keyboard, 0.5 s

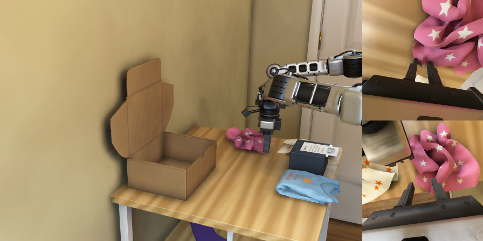R 334 593 1589, -15 94 -31, -91 0 42, 45. L 314 639 1477, 0 100 0, 31 0 95, 25. Base. Camera 652, 0 34 94, 100 0 0

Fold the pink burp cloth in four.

L> a1 s1 x3
